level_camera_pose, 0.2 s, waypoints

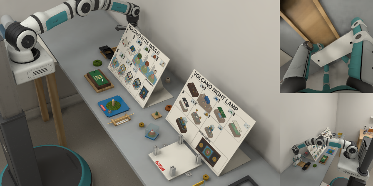R -38 1315 2056, 0 100 0, 87 0 50, 80, tips 0 -26 147, 96 -31 141, 35 48 147, -35 48 147, -95 -31 141. Base. Camera 2196, 0 64 77, 100 0 0
R491829764500600500587500550080t500500500i500500500m500500500r500500500l500500500 B500500500

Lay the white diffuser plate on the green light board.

R491829764500600500587500550077t500506500
